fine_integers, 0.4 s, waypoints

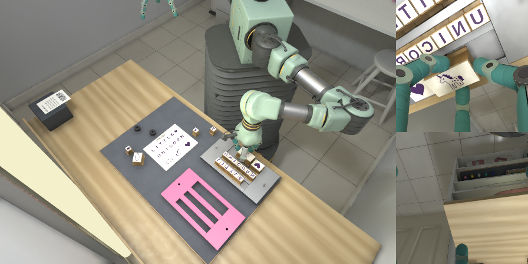R 423 -158 236, 0 0 -100, 0 100 0, 142, tips 0 -82 147, 71 41 147, -71 41 147. L 169 510 65, 5 7 -100, 63 -78 -2, 32, tips 0 23 146, 22 -12 147, -22 -12 146. Base. Camera 383 967 882, -6 -57 -82, -99 13 -1
42297,-15784,23610,1,-31394,15,14210,0,-8182,14668,7069,4080,14675,-7070,4080,14674,16892,50990,6452,-29118,-10330,-1089,3206,0,2258,14575,2155,-1155,14656,-2209,-1184,14645,0,0,0

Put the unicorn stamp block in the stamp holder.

42316,-15773,23602,4,-31404,-2,14210,0,-8180,14669,7067,4080,14675,-7068,4078,14675,16718,51058,5928,-29059,-10296,-915,1725,0,2049,14546,1360,-930,14419,-1323,-967,14344,-3,3,0
